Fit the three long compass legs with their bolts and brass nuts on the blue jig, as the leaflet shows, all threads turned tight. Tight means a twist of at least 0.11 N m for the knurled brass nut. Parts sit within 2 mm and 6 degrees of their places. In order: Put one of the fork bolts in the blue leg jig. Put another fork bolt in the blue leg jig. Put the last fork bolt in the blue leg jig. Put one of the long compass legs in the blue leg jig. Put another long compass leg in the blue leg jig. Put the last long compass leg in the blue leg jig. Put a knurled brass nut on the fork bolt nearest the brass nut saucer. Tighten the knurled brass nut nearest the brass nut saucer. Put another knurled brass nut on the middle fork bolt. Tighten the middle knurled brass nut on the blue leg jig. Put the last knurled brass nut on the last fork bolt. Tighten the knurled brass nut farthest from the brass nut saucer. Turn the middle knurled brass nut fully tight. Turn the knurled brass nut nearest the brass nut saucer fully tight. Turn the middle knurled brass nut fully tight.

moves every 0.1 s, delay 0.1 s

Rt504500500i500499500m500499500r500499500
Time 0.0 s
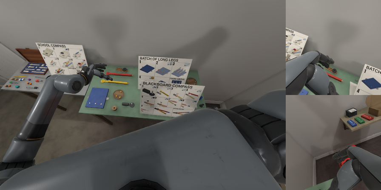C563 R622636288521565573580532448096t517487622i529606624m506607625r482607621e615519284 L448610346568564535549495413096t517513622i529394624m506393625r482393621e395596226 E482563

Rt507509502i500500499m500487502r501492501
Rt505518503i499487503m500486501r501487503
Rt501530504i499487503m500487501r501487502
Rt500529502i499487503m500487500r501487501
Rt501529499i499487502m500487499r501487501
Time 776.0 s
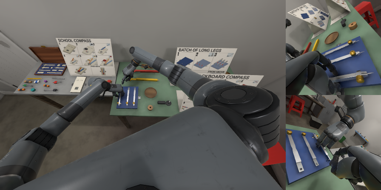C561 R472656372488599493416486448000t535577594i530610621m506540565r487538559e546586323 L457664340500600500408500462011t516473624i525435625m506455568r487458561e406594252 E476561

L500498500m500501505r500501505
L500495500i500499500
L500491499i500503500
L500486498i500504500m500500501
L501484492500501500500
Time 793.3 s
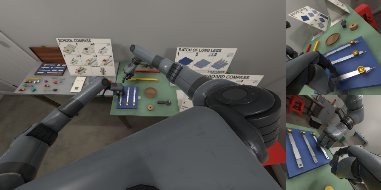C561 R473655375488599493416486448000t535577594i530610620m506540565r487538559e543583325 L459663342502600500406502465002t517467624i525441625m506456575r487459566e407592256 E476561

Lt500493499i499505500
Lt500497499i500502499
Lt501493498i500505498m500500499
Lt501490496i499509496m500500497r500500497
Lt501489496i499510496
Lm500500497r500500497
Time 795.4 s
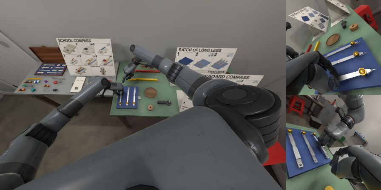C561 R473655375488599493416486448000t535577594i530610620m506540565r487538559e543583324 L459662342502600501406502465000t517460623i524447624m506455563r486457557e406591255 E476561

Lt501498499i500502499m500500501r500500501
Lt501497499m500500502
Lr500501502
L500500500t500498500m500501502
L501500500500501500500
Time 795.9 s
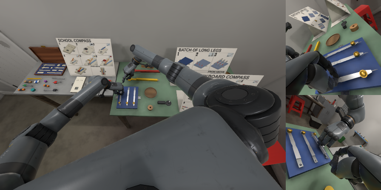C561 R473655375488599493416486448000t535577594i530610620m506540565r487538559e543583325 L459662342502600501406502465000t517458622i524448623m506455565r487458558e406591255 E476561

L502500500500502500500r500500501
L502500500500503500500m500500501
L502499500500503500500t501498499i500503499
L501499500500502500500t500502501i500497502m500500509r500502508
Lt500499501i500500502
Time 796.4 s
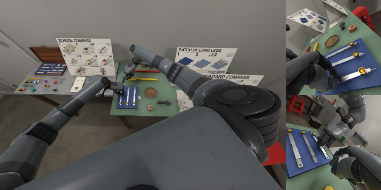C561 R473655375488599493416486448000t535577594i530610620m506540565r487538559e543583324 L459662342502600500405502469000t516458622i524448623m506456567r487458560e407591256 E476561

L500500500
Lt501500500
Lt501495499i499506498m500500499r500500499
L500500500t501490497i499510496m500500497r500500497
Lt501495499i500505498
Lm500500497r500500497
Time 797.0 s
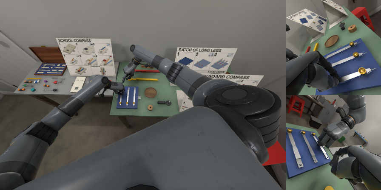C561 R473655375488599493416486448000t535577594i530610620m506540565r487538559e543583324 L459662342502600500405502469000t516457623i524448625m506456573r487460565e407591256 E476561

Lm500500497r500500497
L500499500t502497499i500504499
L500495500t501503500i500498500m500501500r500500501
L500490500t501510500i501492500m500500504r500500504
L499488500500498501500t500513500i501488500m500500505r500500505
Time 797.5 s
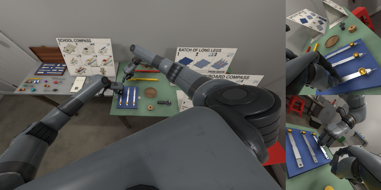C561 R473655375488599493416486448000t535577594i530610620m506540565r487538559e543583324 L459661342502600500405502469000t516459624i524447625m506456570r487460562e407591256 E476561

L499489500500497502500t500511500
L500494500500498502500t500506500
L500498500
hold
hold
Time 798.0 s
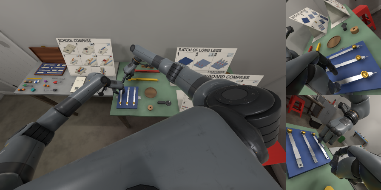C561 R473655375488599493416486448000t535577594i530610620m506540565r487538559e543583324 L459657342500600500406500467009t517471624i525435625m506456575r487460567e405590256 E476561

hold
Lt500506501i501492502
Lt500520502i502478502
Lt500531501i503467500
Lt501533497i503471497
Lt501523496i502481496
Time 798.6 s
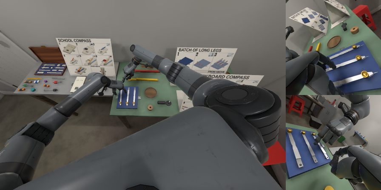C561 R473655375488599493416486448000t535577594i530610620m506540565r487538559e543583324 L459657342500600500406500467048t516496626i528407627m506456575r487460567e405590256 E476561

Lt500511497
hold
hold
Lt500495501i500503500
Lt500489501i499508500
Lt500489501i499510500
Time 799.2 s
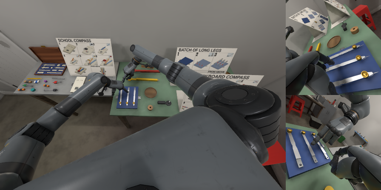C561 R473655375488599493416486448000t535577594i530610620m506540565r487538559e543583324 L459657342500600500406500467064t517509623i528401626m506456575r487460567e405590256 E476561

Lt500489499i499508499
Lt500489493i499509492
Lt500486485i499511487
Lt500489486i499511485
Lt500490491i499510491
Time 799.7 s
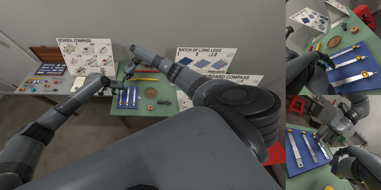C561 R473655375488599493416486448000t535577594i530610620m506540565r487538559e543583324 L459657342500600500406500467037t517490617i527417618m506456575r487460567e405590256 E476561

Lt500490497i499510496
Lt500490499i499510499
Lt500497500i499505500
Li500504500
Lt500501500
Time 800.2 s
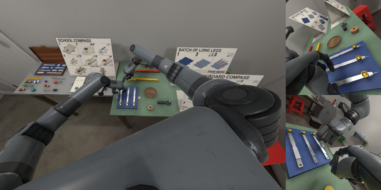C561 R473655375488599493416486448000t535577594i530610620m506540565r487538559e543583324 L459657342500600500406500467015t517476608i526432609m506456575r487460567e405590256 E476561

Lt500498500
Lt500496500
Lt500498499i500503499m500500499r500500499
Lt500500499i500501500m500499500r500499500
Lt500499500i500501500m500499500r500500499
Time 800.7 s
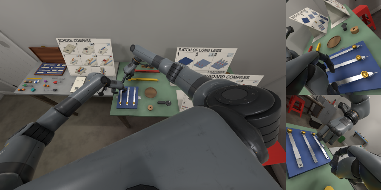C561 R473655375488599493416486448000t535577594i530610620m506540565r487538559e543583324 L459657342500600500406500467012t517474607i526436609m506456575r487459567e405590256 E476561

Li500499500m500500501r500500501
Li500499500
hold
L500503500
L500511499r500500499
L500518499
L499520500
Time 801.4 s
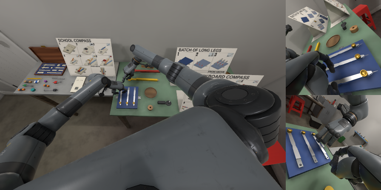C561 R473655375488599493416486448000t535577594i530610620m506540565r487538559e543583324 L459660342500600500406500467011t517473608i526435609m506456575r487460567e405590256 E476561

L500518500
L500513499
L500509499
L500505500
L500503500
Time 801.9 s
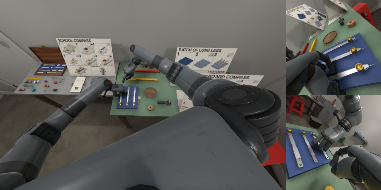C561 R473655375488599493416486448000t535577594i530610620m506540565r487538559e543583324 L459668342500600500406500467011t517473608i526435609m506456575r487460566e409593256 E476561

hold
L500501500
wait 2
Lt500496500i500503500
Lt500495500i500504500
Li500504500
Li500504500
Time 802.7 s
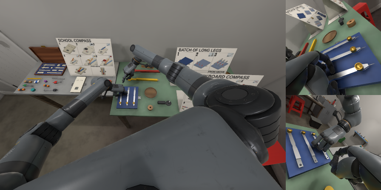C561 R473655375488599493416486448000t535577594i530610620m506540565r487538559e543583325 L459668342500600500406500467007t517470607i525437609m506456575r487460566e409593256 E476561

Li500504500
Lt500499500i500504500
Lt500498500i500504500
Lt500497500i500504500
Lt500496500i500499500
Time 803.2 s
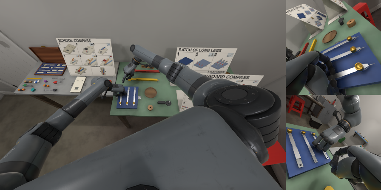C561 R473655375488599493416486448000t535577594i530610620m506540565r487538559e543583325 L459668342500600500406500466000t517467607i525444609m506456575r487460566e409593256 E476561

Lt500499500i500501500m500500499
Lt501497498i500504498m500500497r500500498
Lt501495497i500507496r500500497
L500500500t501494497m500500497r500500497
Lt501493497i500507496m500500497r500500497
L499498500m500500497r500500497
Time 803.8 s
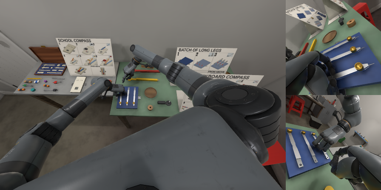C561 R473655375488599493416486448000t535577594i530610620m506540565r487538559e543583324 L459668342500600500406500467000t517466607i525444608m506456572r487460563e409593256 E476561

Lm500500497r500500497
L500497500m500500497r500500497
L501496500
Lm500500497r500499498
hold
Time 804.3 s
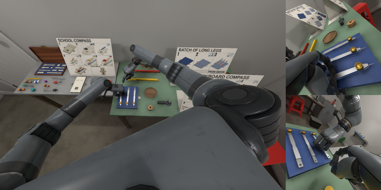C561 R473655375488599493416486448000t535577594i530610620m506540565r487538559e543583324 L459667342500600500406500467000t517466607i525444608m506456568r487460559e409593256 E476561

Li499507496m500500497r500499498
L500499500
hold
Lm500499499r500499499
L501500500500502500500
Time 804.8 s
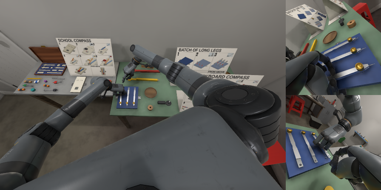C561 R473655375488599493416486448000t535577594i530610620m506540565r487538559e543583324 L459667342500600500406500467000t517466607i525444608m506456564r487458557e408593256 E476561

L502500500500503500500
L503499500500504500500
L503499500500505500500
L503500500499504500500
L502500501499502500500
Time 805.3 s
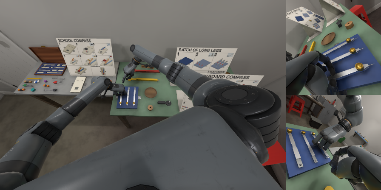C561 R473655375488599493416486448000t535577594i530610620m506540565r487538559e543583324 L460667342500600500404500473000t517466607i525444608m506455563r486458556e410592258 E476561

L501500501500501500500
hold
hold
hold
L501500500500501500500
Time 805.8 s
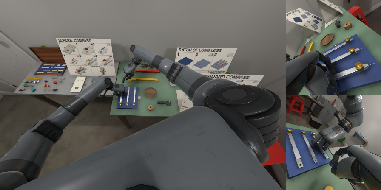C561 R473655375488599493416486448000t535577594i530610620m506540565r487538559e543583325 L460667342500600500403500474000t517466607i525444608m506455563r486458556e410592259 E476561

hold
L500501500
L500502500
hold
L500501500
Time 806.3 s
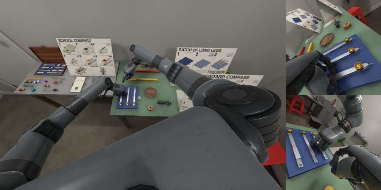C561 R473655375488599493416486448000t535577594i530610620m506540565r487538559e543583324 L461668342500600500403500475000t517466607i525444608m506455563r486458556e411592259 E476561

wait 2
Lt501495498i499506497
Lt500498499i500502499
Lt500501500i500499500
Lt500502500i500498500
Lt500502500i500498500
Lt500503500i500497500
